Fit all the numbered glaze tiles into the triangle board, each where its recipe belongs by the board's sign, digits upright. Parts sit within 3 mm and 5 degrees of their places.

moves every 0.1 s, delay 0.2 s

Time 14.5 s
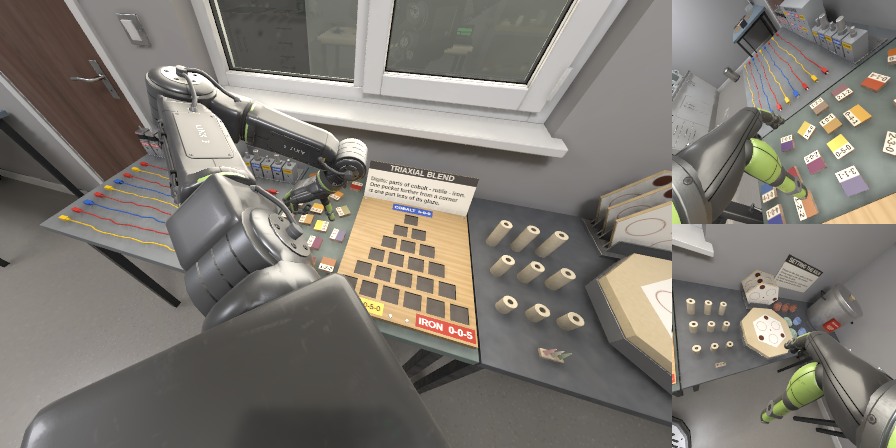C549 R609529248500600500589501546096t515488623i521606624m504606625r487607622l472604602e592511166 L479613361498600500595502469096t515512623i523394624m506394625r490460569l478462564e435538349 E563549

L500513499501500500500t500488501i500515501m500512500
L500526499t500486501i501513500m500512500
L500540499t500488500i501511500m500512500
L500546499t500494500i500505500m500511500
L500540499t500494500i500504500m500505500
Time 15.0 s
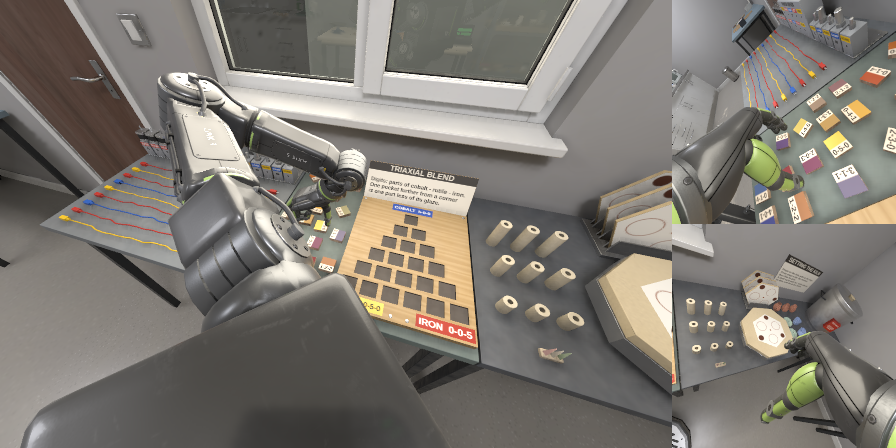C549 R609529248500600500589500546096t515488623i521606624m504606625r487607622l472604602e592511166 L479621361498600501595502469075t515498624i524410625m506407625r490460566l479461560e437541350 E563549

L500528499t500498500i500501500m501500500
L500514499t500493500i500504500m500501500r500499499l500500499
L501504499t500499500i500501500m500501500r500499500
L500500499t500493500i500504500m500505500r500500499l500500499
Lt500501500i500499500m500502500r500500501l500501500
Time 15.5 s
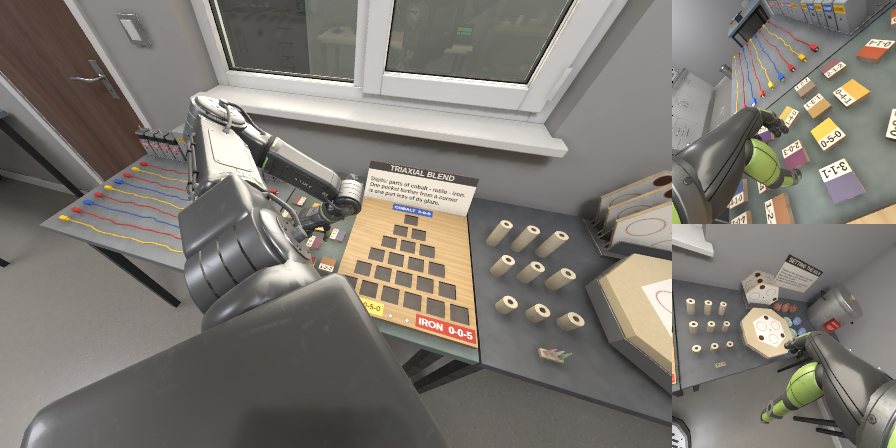C549 R609529248500600500589501546096t515488623i521606624m504606625r487607622l472604602e592511166 L479638361498600501595502469059t515490624i524417625m506414625r490460566l479461560e441551353 E563549

hold
Lm500499500
L500498499
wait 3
L499501497
L498504495
L498504494
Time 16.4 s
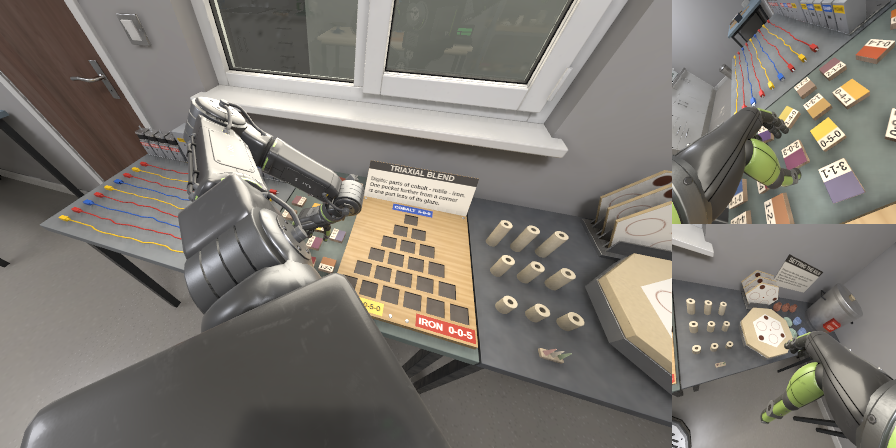C549 R609529248500600500589501546096t515488623i521606624m504606625r487607622l472604602e592511166 L479638361498600501595502469058t515490624i524416625m506416625r490460566l478461560e441551353 E563549

L498503496
L499502497
L500502498
L501506499
L500511499
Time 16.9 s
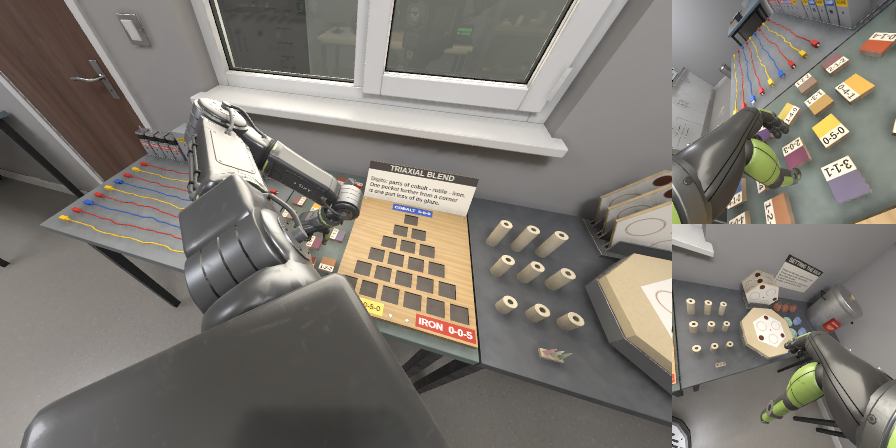C549 R609529248500600500589501546096t515488623i521606624m504606625r487607622l472604602e592511166 L478640360498600501595502469059t515490624i524416625m506416625r490460566l478461560e442552354 E563549

L500511499
L500507500
L500503499
hold
hold
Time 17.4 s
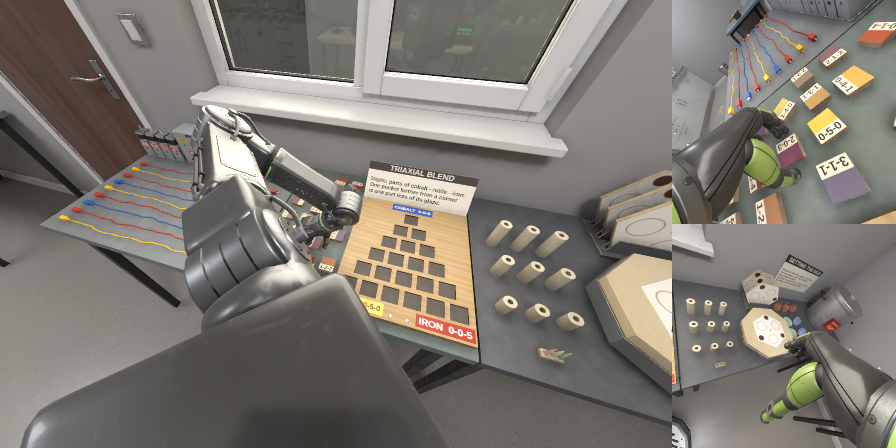C549 R609529248500600500589501546096t515488623i521606624m504606625r487607622l472604602e592511166 L479645360498600501595502469059t515490624i524416625m506416625r490460566l478461560e443555354 E563549

hold
L500498499
L500496499
L500496499500501501500
hold
L500498499500500500500
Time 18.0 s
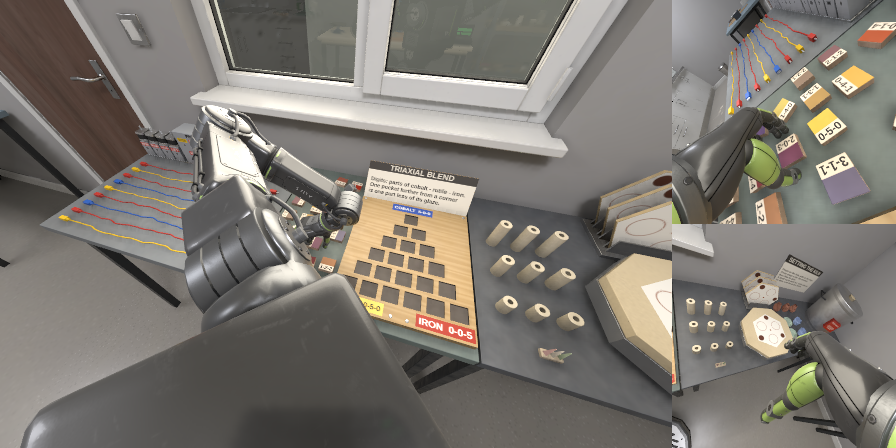C549 R609529248500600500589501546096t515488623i521606624m504606625r487607622l472604602e592511166 L479644360498600501595502469059t515490624i524416625m506416625r490460566l478461560e443555354 E563549

Lt500494500i500506500m500506500
Lt500488500i500512500m500512500
Lt500488500i500512500m500512500
Lt500497500i500501500m500501500r500500499l501499500
Lt500493499i499502500m500502499r500500498l501499499
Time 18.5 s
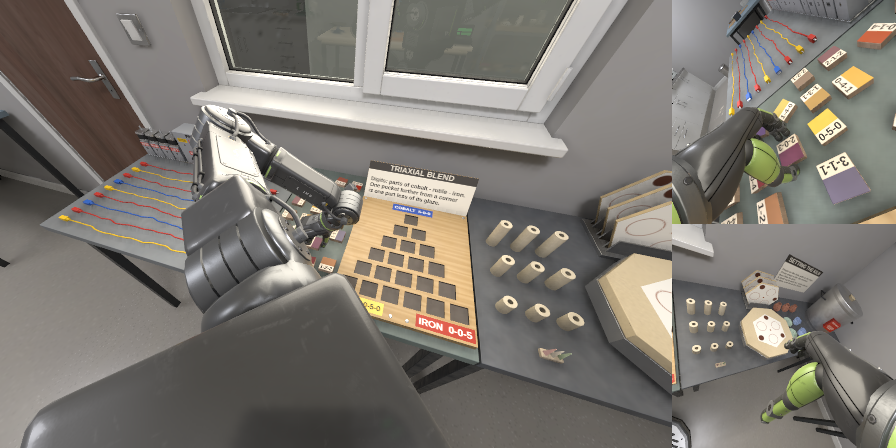C549 R609529248500600500589501546096t515488623i521606624m504606625r487607622l472604602e592511166 L479644360498600500595502468042t515482625i524425626m506425625r490460566l478461560e443555354 E563549

Lt501486497i499506499m500505498r500500497l501500497
L499498499t501484496i499508498m500508497r500500497l501500497
L499491499t501484497i499510498m500510498r500500497
L501484497500499500500t501484497r500500497l500500497
L507479491500495500500r500500497
L514477484500491500500r500500497l500500498
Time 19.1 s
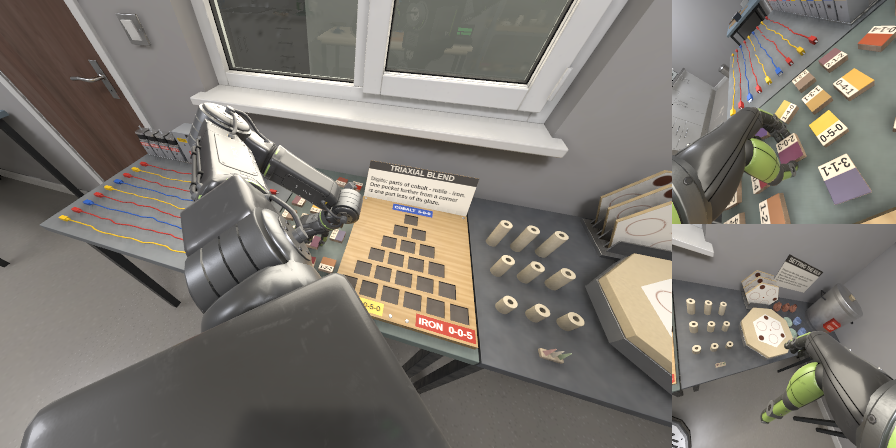C549 R609529248500600499589501546096t515488623i521606624m504606625r487607622l472604602e592511166 L478642359498600500595502468037t515479624i523427625m506427625r490460562l479461556e442554354 E563549

L524480475500484500500r500499497l500499498
L534484468500478499500
L543490464500474499500
L548495464500473500500r500499498l500499499e543541506
L552498467500472500500e549529506
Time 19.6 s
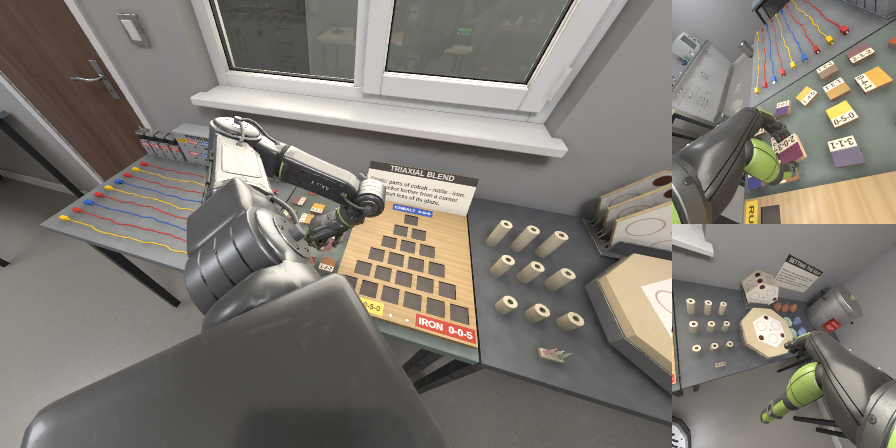C549 R609529248500600500589500546096t515488623i521606624m504606625r487607622l472604602e592511166 L491632348499600500600501496037t515480624i523427625m506427625r490459558l479460553e447560355 E563549

L555498471500471500500e551520504
L557499475499470500500r499499499l500499499e550509503
L559499481500470500500e549498503
L561498488500470499500e546496500
L562499493500470499500e541501496
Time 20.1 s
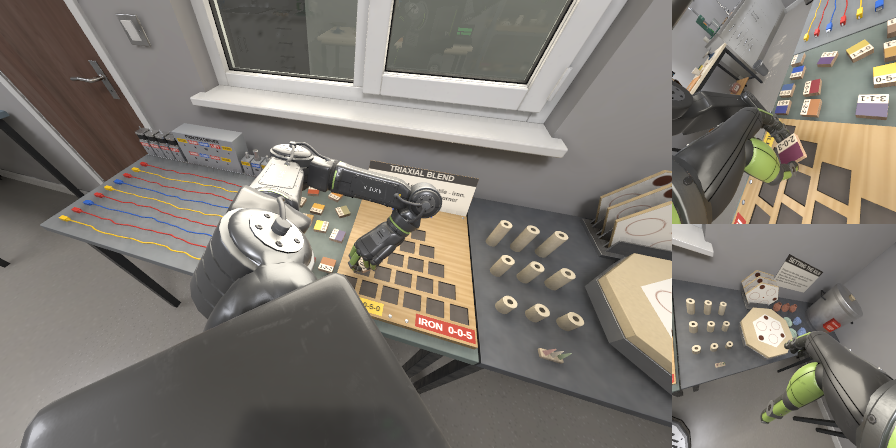C549 R609529248500600499589501546096t515488623i521606624m504606625r487607622l472604602e592511166 L519632333498600499588502547037t515480624i523427625m506428625r490458556l478458551e472575358 E563549

L561500499500470499500
L561502503500471499500
L555504507500473498500
L547507509501477498500
L534508509501483499500
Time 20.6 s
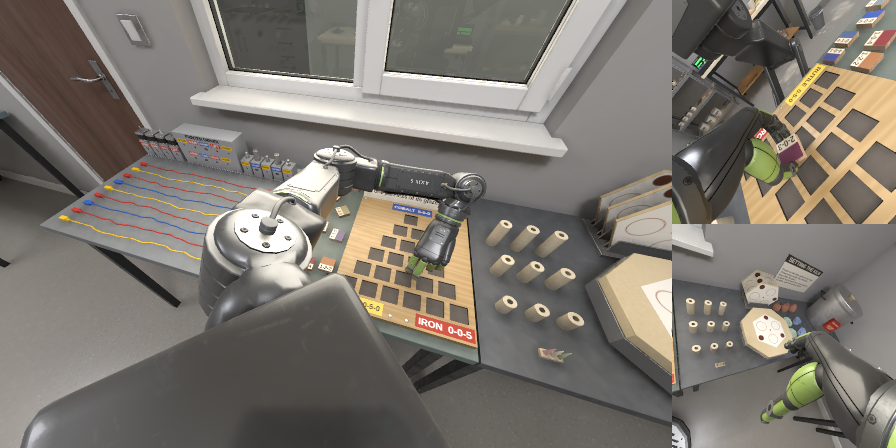C549 R609529247500600500589500546096t515488623i521606624m504606625r487607622l472604602e592511166 L552632331498600498551503586037t515480624i523427625m506428625r490458556l478458551e495576355 E563549

L523508507501488499500
L511505504501493499500
L503502502
L500500500500499499500
hold
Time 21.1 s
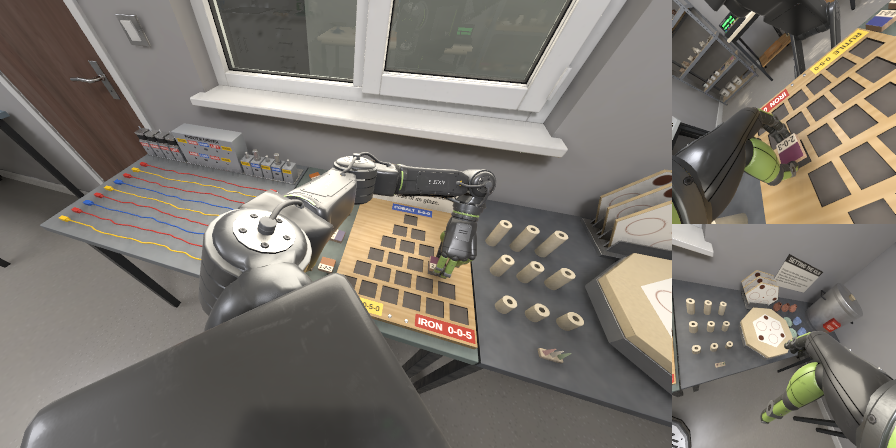C549 R609529247500600500589501546096t515488623i521606624m504606625r487607622l472604602e592511166 L566636335499600498529502596037t515480624i523427625m506428625r490458556l478458551e505577351 E563549

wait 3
L499499500
L498499500
hold
L499499500
hold
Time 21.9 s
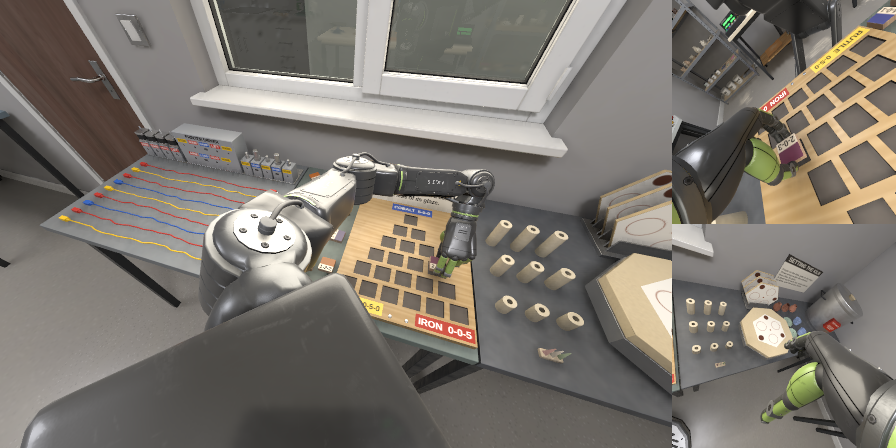C549 R609529247500600500589501546096t515488623i521606624m504606625r487607622l472604602e592511166 L566636335500600498529502596037t515480624i523427625m506428625r490458556l478458551e505578351 E563549

hold
hold
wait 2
L501502498
L503506498
L502507499
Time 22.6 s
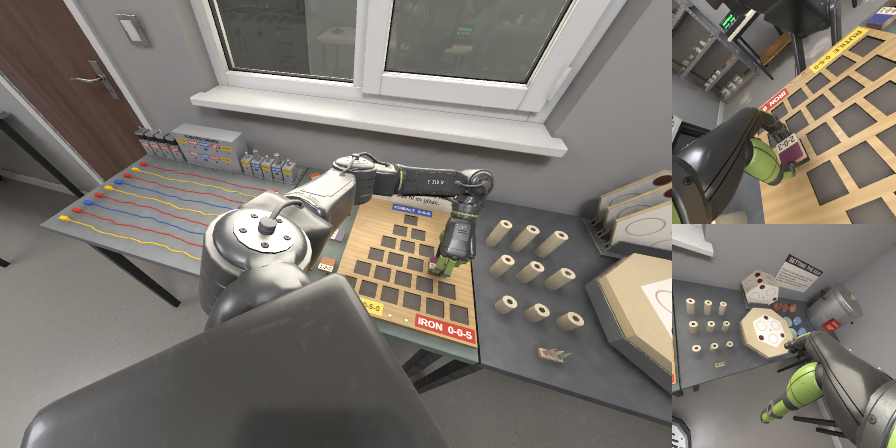C549 R609529247500600500589501546096t515488623i521606624m504606625r487607622l472604602e592511166 L566636335500600498529502596037t515480624i523427625m506428625r490458556l478458551e505578351 E563549

L501506499i500508498m499508497r500499500
L500506499
L499505499
hold
hold
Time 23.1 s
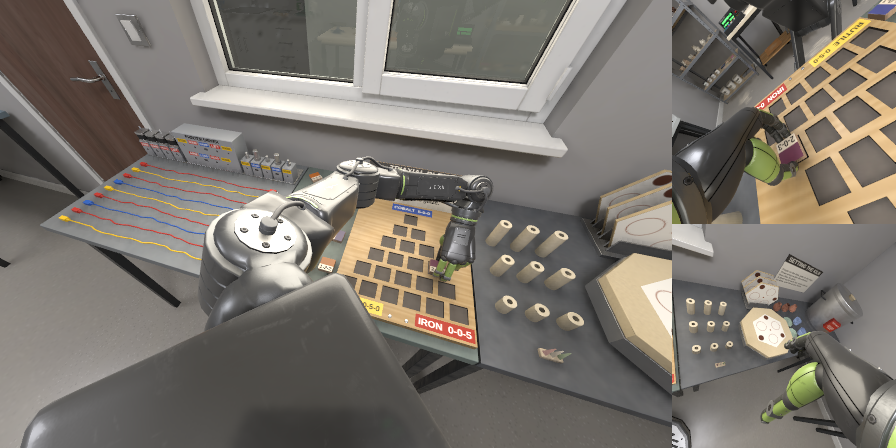C549 R609529247500600500589501546096t515488623i521606624m504606625r487607622l472604602e592511166 L567641335500600498529502596037t515480624i524428625m506428625r490457556l478458551e507579349 E563549

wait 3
Lt500491498i500504499m500504499
Lt500499500i500501500m500501500
Lt500502500i500498500m500498500
Lt500504500i500496500m500496500
Li500496500m500496500
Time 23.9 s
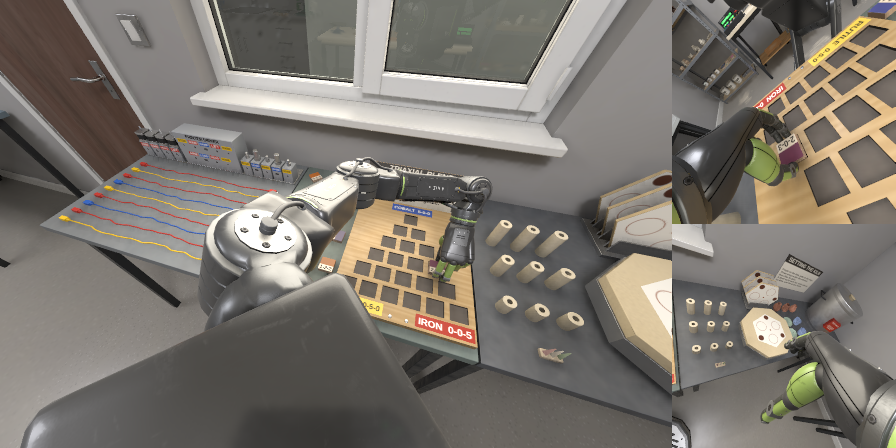C549 R609529247500600500589501546096t515488623i521606624m504606625r487607622l472604602e592511166 L567641335500600498529502596039t515481624i524427625m506427625r490457556l478458551e507579349 E563549

Li500498500r500501501l500501501
Li500499500r500500503l500500503
Lm500499500r500501504l500501504
L499496500i500499500r500503505l501503504
L499489499r500503504l501502505
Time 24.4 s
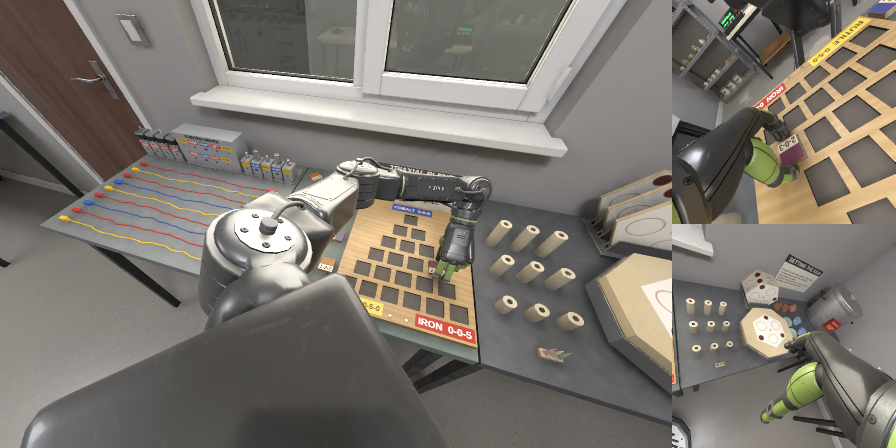C549 R609529247500600500589501546096t515488623i521606624m504606625r487607622l472604602e592511166 L567641335500600498529502596046t515484624i524423625m506423625r490457558l478459553e507579349 E563549

L495483503500502500500r500502504
L488482510500505500500r500500502
L478484519500509500500r500500502l501500502
L468488528500512500500
L459493536500516501500r500499502
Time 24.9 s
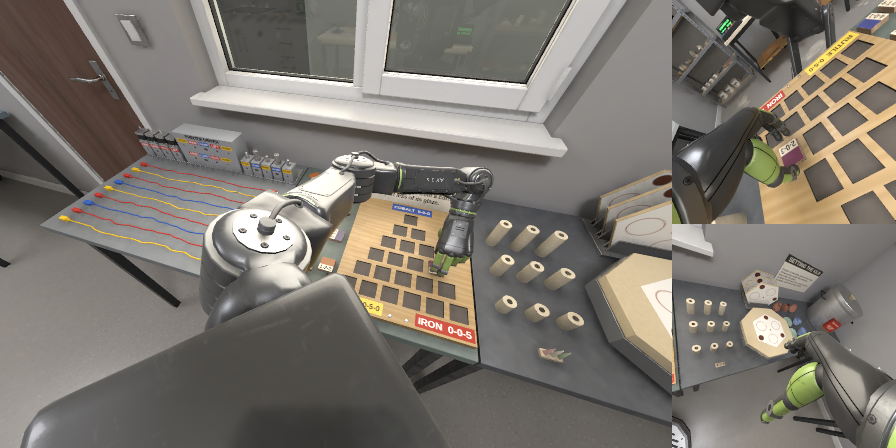C549 R609529247500600500589501546096t515488623i521606624m504606625r487607622l472604602e592511166 L564635338500600498534502594047t515485624i524422625m506422625r490461564l478461559e505577351 E563549

L453497541500518501500
L451498544500519500500e475482512
L450499544501520500500e476476512
L451498543501520501500e476482508
L451498543500520501500e477484506
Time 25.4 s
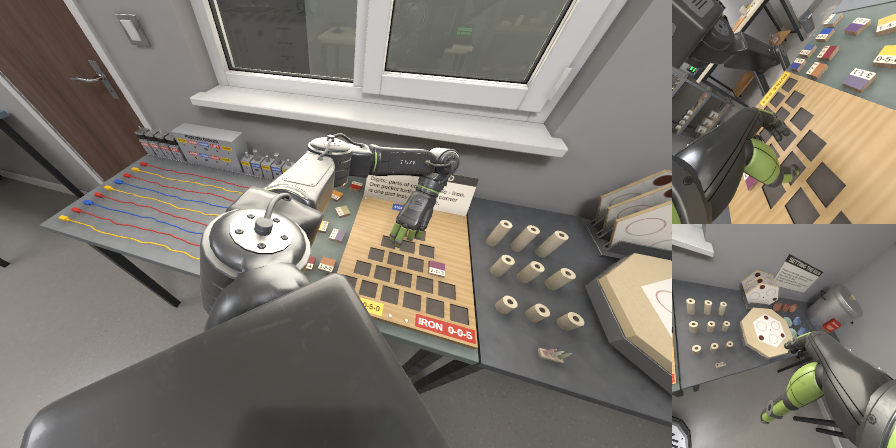C549 R609529247500600500589501546096t515488623i521606624m504606625r487607622l472604602e592511166 L541632359499600498561502579047t515485624i524422625m506422625r490460566l479461560e492571357 E563549

L451499544500520501500e478486505
L451500544501520500500
L454504540501519500500
L460509535500516500500
L469512528500513501500
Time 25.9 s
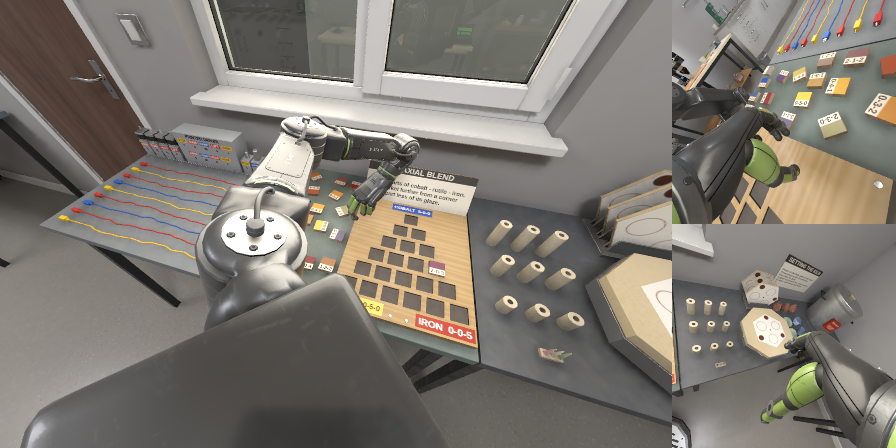C549 R609529247500600500589501546096t515488623i521606624m504606625r487607622l472604602e592511166 L515632382499600499585502552047t515485624i524422625m506422625r490460566l479461560e479562360 E563549

L478512519501509501500
L487509511501506500500
L494504505
hold
hold
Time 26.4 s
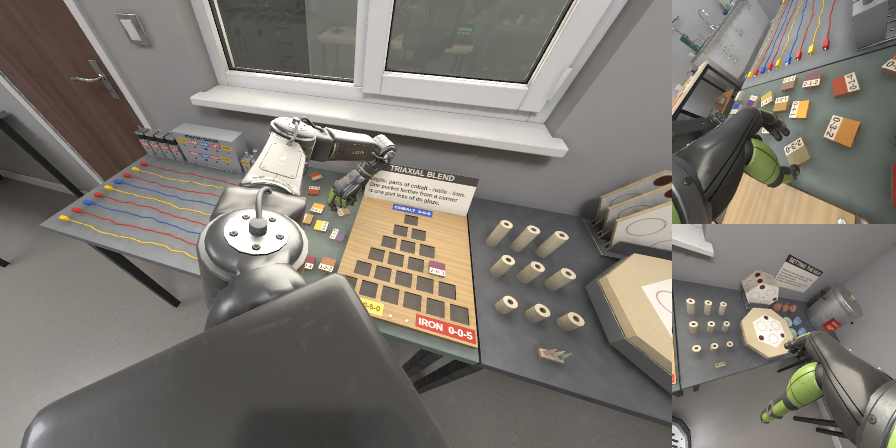C549 R609529247500600500589501546096t515488623i521606624m504606625r487607622l472604602e592511166 L502638394498600499594502535047t515485624i524422625m506422625r490460566l479461560e473563360 E563549

hold
hold
hold
L500498498
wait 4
L500499499
hold
hold
hold
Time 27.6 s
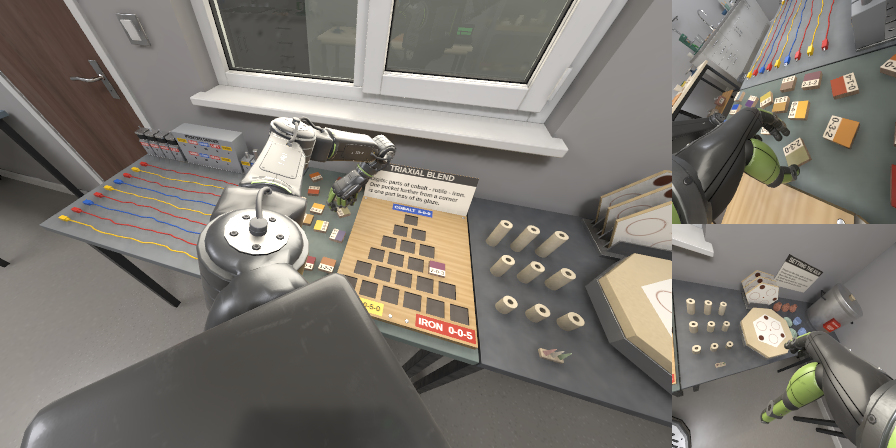C549 R609529247500600500589501546096t515488623i521606624m504606625r487607622l472604602e592511166 L502638394498600499594502535047t515485624i524422625m506422625r490460566l479461560e473563360 E563549

L500503498500501500500
L499508498
L499511499
L500511499
L500507499
L499503499t500495500i500504500m500505500
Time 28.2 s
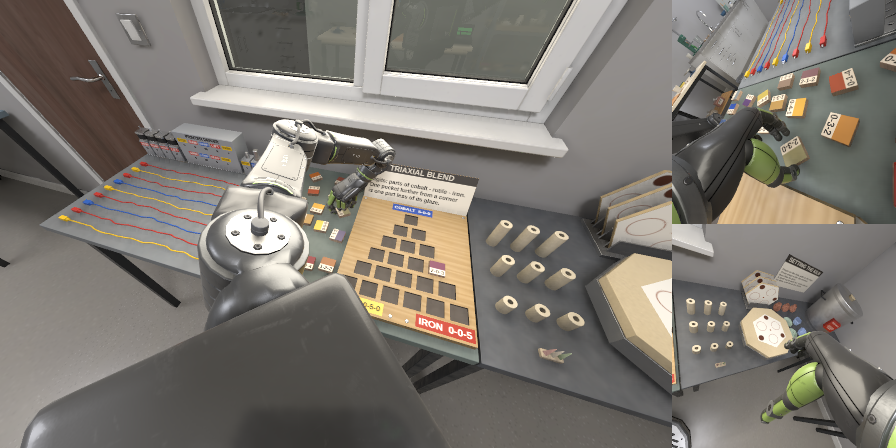C549 R609529247500600500589501546096t515488623i521606624m504606625r487607622l472604602e592511166 L502642394498600499594502534047t515485624i524422625m506422625r490460566l479461560e474564360 E563549

hold
L500499499t500495500i500504500m500505500
Lt500501500i500504500m500504500
Lt500499500i499500500m500501500
Lt500492499i499501500m500502499r500500499l500500499
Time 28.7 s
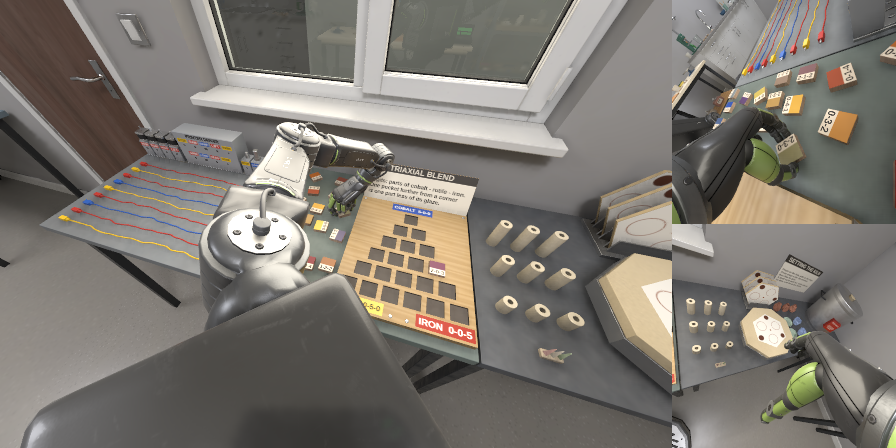C549 R609529247500600500589501546096t515488623i521606624m504606625r487607622l472604602e592511166 L502644394498600499594502535040t515481624i524426625m506427625r490460566l479461560e475565360 E563549

Lt501484497i499504499m500504498r500500497l500500497
Lt501482496i499508499m500507498
L499497498m500508498r500500497l501500497
L499491498i499510499m500510498r500500497l501499497
L500483498500499500500r500500497
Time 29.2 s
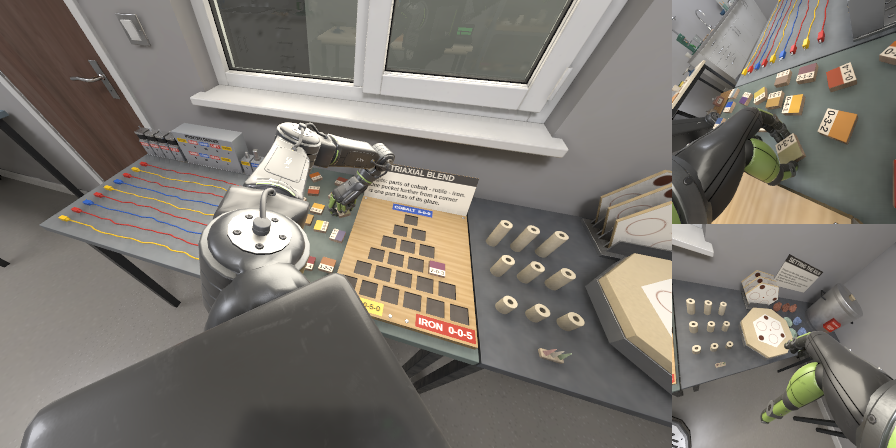C549 R609529247500600500589501546096t515488623i521606624m504606625r487607622l472604602e592511166 L502644394498600499594502535037t515479624i523426625m506427625r490460563l479461557e475565360 E563549

L504478491500496500500r500500497l500500498
L508478482500491500500t501483497i500508498r500499497l500500498
L514480470500484500500
L519483461500478500500m500508497r500499498l500499498
L523489453500474500500
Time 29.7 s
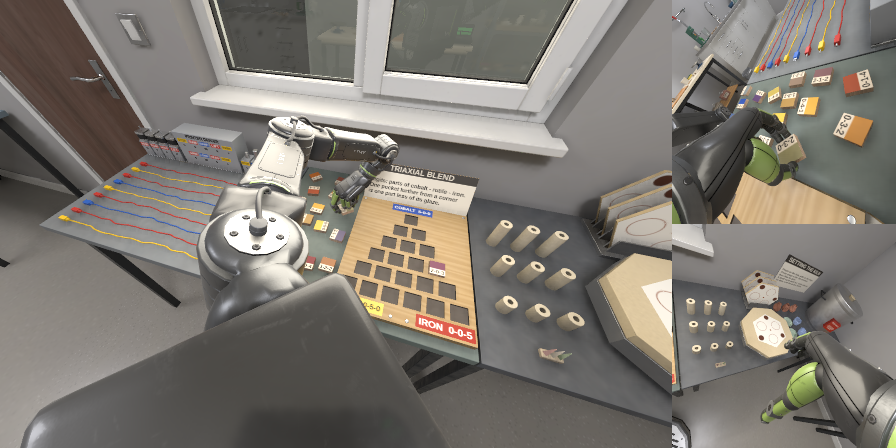C549 R609529247500600500589501546096t515488623i521606624m504606625r487607622l472604602e592511166 L505636389498600499590502543037t515480624i524428625m506428625r490459559l479460553e472562360 E563549

L525495449499472500500
L525499447499471500500r499499499l500499499
L525501448500471499500
L523504453500473499500e497500500
L520507459499477499500t502483496r500499499
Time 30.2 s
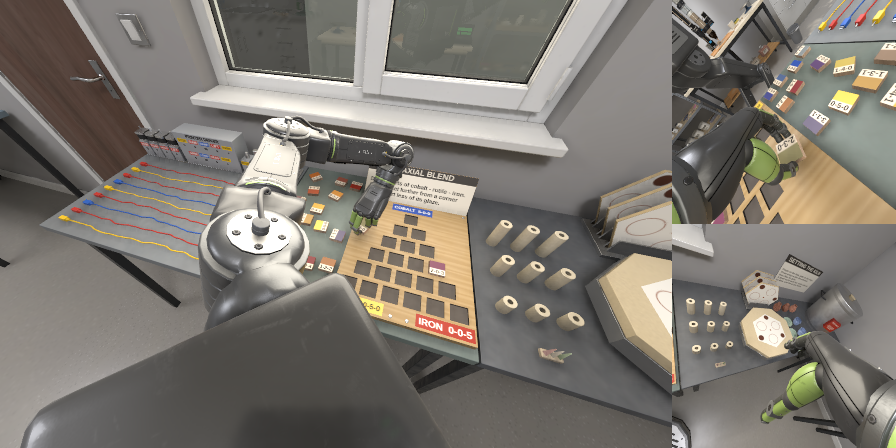C549 R609529247500600500589501546096t515488623i521606624m504606625r487607622l472604602e592511166 L517632364498600499559502581037t515480624i524428625m507428625r490458557l478459552e470562360 E563549

L515508469499483500500
L509507480499489500500
L505504489499494499500
L502501495500497499500
hold
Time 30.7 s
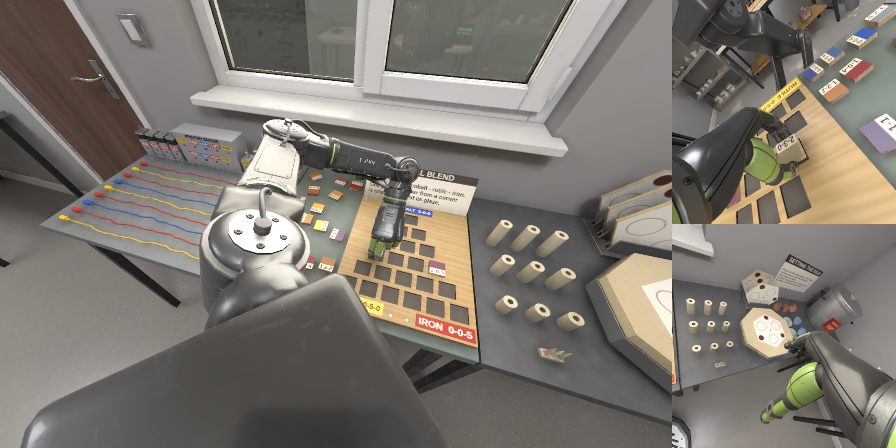C549 R609529248500600500589501546096t515488623i521606624m504606625r487607622l472604602e592511166 L526636348499600498531502595037t515480624i524427625m507428625r490457556l478458551e470563360 E563549

hold
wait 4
L500502499
L500505499
L500507499
L500506499
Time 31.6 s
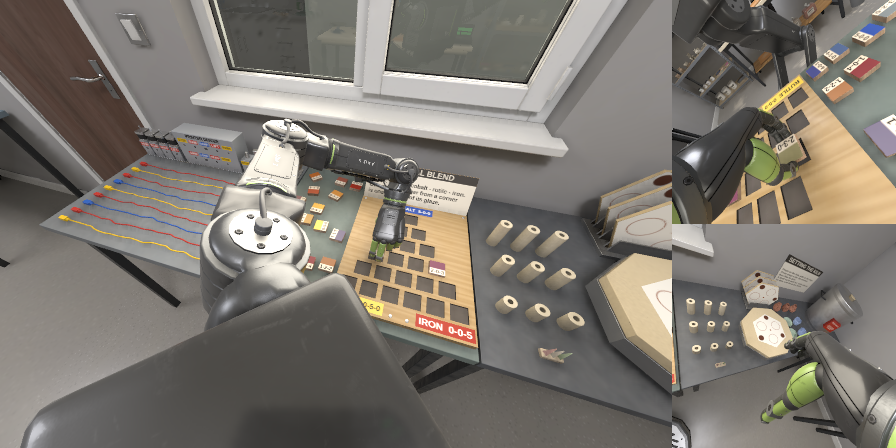C549 R609529248500600500589501546096t515488623i521606624m504606625r487607622l472604602e592511166 L526637347499600498529502596037t515480624i524427625m507428625r490457556l478458551e469564360 E563549

L500505499
L500504499
L500502499
hold
hold
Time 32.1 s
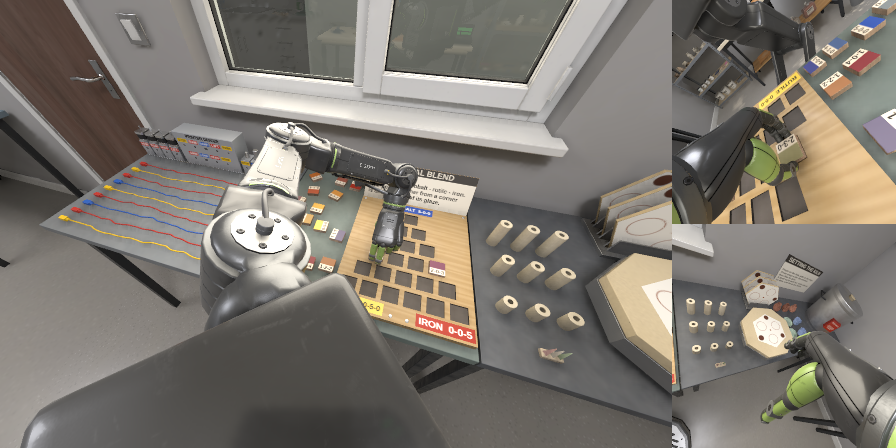C549 R609529248500600500589501546096t515488623i521606624m504606625r487607622l472604602e592511166 L526640347499600498529502596037t515480624i524427625m507428625r490457556l478458551e470565360 E563549

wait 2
Lt501491498i499504499m500504499
Lt500501500i500501500m500501500
Lt500502500i500498500m500498500
Lt500504500i500496500m500496500
Li500496500m500496500
Lm500497500r500501501l500501501
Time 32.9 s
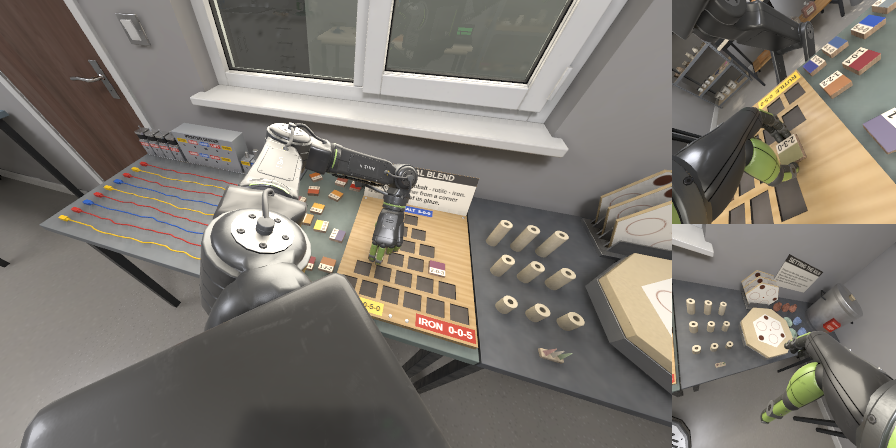C549 R609529248500600500589501546096t515488623i521606624m504606625r487607622l472604602e592511166 L526641347499600498529502596040t515482624i524426625m507427625r490457556l478458551e471565360 E563549

Lr500503503l500500503
Lr500502506l500501503
L499496499l501503504
L499489499r500500503l501502504
L495483501499503500500r500500502l500500502
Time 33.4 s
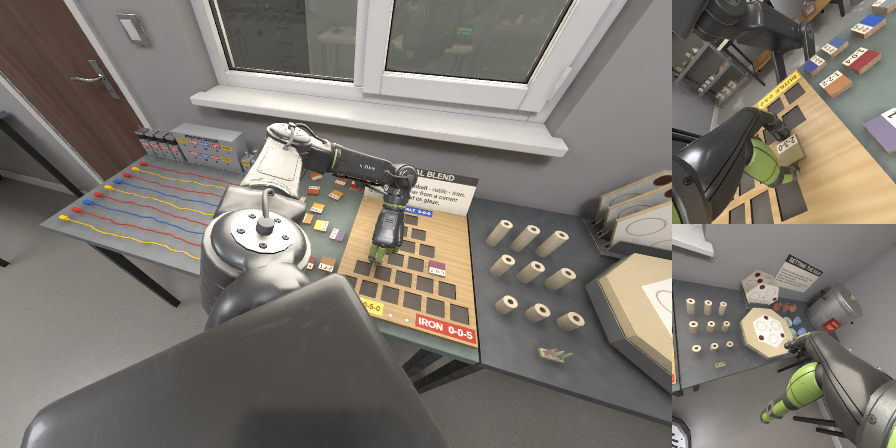C549 R609529248500600500589501546096t515488623i521606624m504606625r487607622l472604602e592511166 L526641347499600498529502596047t515484624i524423625m507422625r490460559l478459554e471565360 E563549

L487482506499508500500r500500502l500500502
L476484514500515500500r500500502
L466488521501522500500r500500502l501500502
L457493525500528500500r500500502
L450497529500531500500
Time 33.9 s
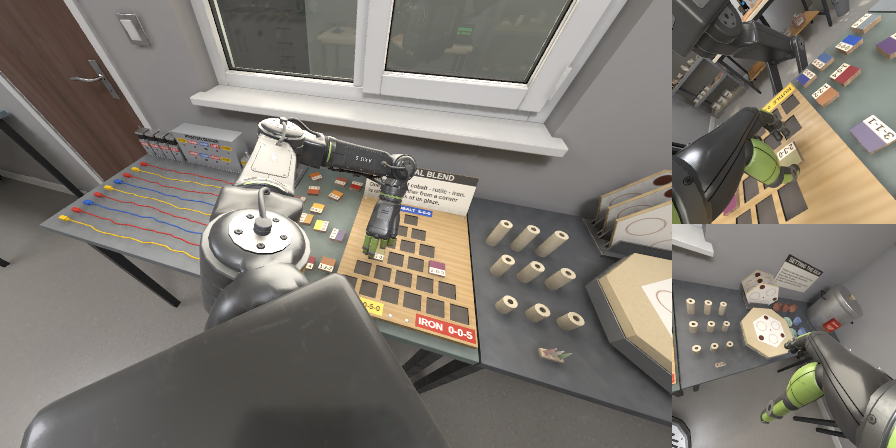C549 R609529248500600500589501546096t515488623i521606624m504606625r487607622l472604602e592511166 L521634351499600498540502591047t516485624i524423625m507422625r490460564l478461558e467562360 E563549

L447499531500533500500
L446499531501534501500
L446499532501534501500
L446499532501534500500
L446500531501534500500
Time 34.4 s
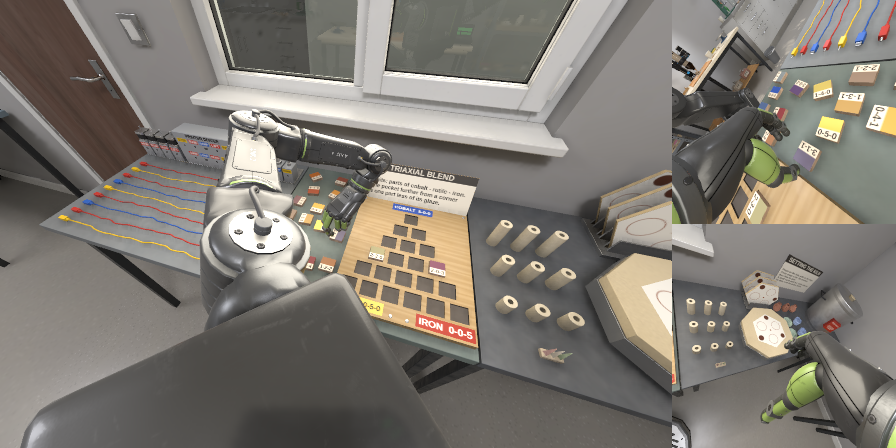C549 R609528248500600500589501546096t515488623i521606624m504606625r487607622l472604602e592511166 L495632366499600498583502555047t516485624i524423625m507422625r490460566l479461559e454558358 E563549

L447502531501534501500
L450505530501532501500
L456510526501528500500
L465512520500522500500
L475512514500516500500
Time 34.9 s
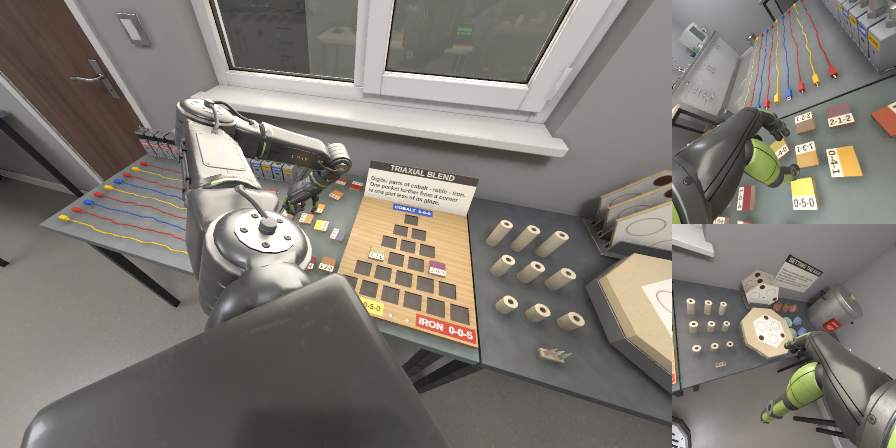C549 R609528247500600500589501546096t515488623i521606624m504606625r487607622l472604602e592511166 L467633384498600499600502497047t516485624i524423625m507422625r490460566l479461559e436550351 E563549

L486509509501510500500e493500496
L494504504
L499500501501501500500
L499500499
hold
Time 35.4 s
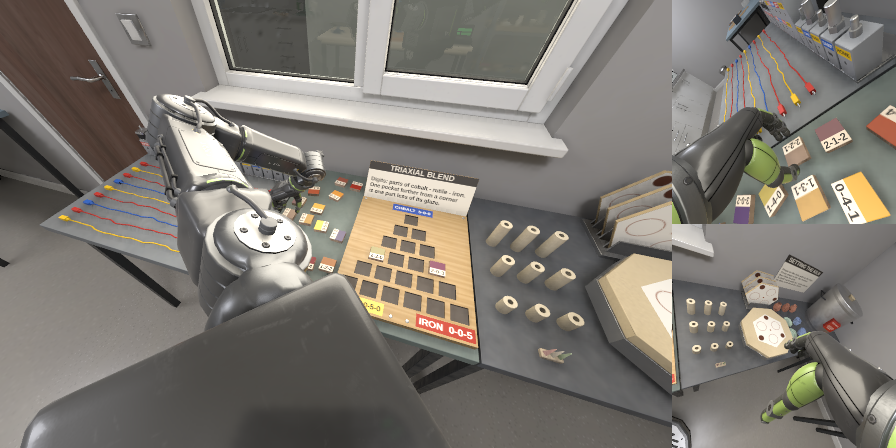C549 R609529247500600500589500546096t515488623i521606624m504606625r487607622l472604602e593511166 L456639391498600500596501471047t516485624i524423625m507422625r490460566l479461559e431548347 E563549

hold
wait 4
L500502499
L500505499
L500508499
L500510499
